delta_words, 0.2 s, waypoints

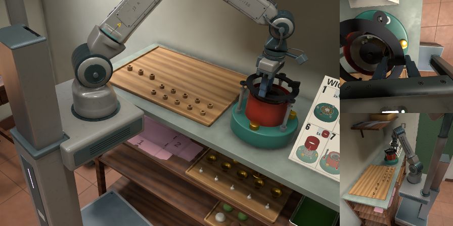R 339 575 938, 0 100 -1, -59 -1 -81, 38. Base. Camera 786, 3 59 81, 100 -4 0

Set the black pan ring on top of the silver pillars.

R down 4 away 1 tipaway 1 tipright 1 close 10 B500500500
